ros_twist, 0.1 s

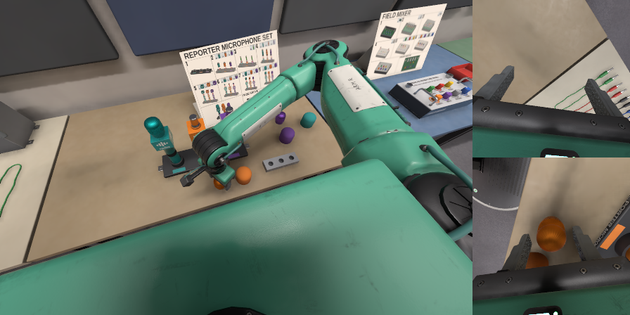R 337 -27 42, 0 -1 -100, 84 54 -1, 64. L 448 460 297, -1 0 -100, -60 80 1, 110. Base. Camera 118 -18 566, 48 -15 -86, -30 -95 0

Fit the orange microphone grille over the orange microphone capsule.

right_twist: {linear: {x: -0.005, y: 0.001, z: -0.043}, angular: {x: -0.07, y: -0.06, z: 0.01}}
right_gripper: {position: 0.064}
left_twist: {linear: {x: 0.000, y: 0.000, z: 0.000}, angular: {x: 0.00, y: 0.00, z: 0.00}}
left_gripper: {position: 0.110}
cmd_vel: {linear: {x: 0.000, y: 0.000}, angular: {z: 0.00}}
